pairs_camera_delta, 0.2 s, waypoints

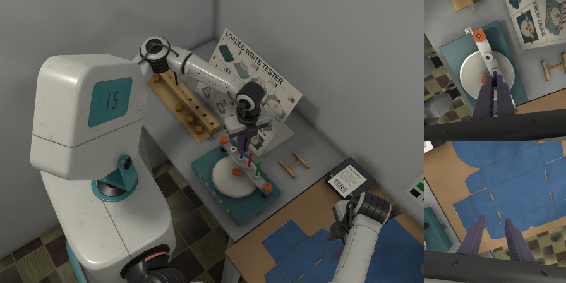R 327 283 970, -2 55 84, 11 83 -54, 40. L 101 22 1195, -1 56 83, 93 -30 22, 7. Base. Camera 1997, 2 -56 -83

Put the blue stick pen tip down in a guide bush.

L: grip=+17
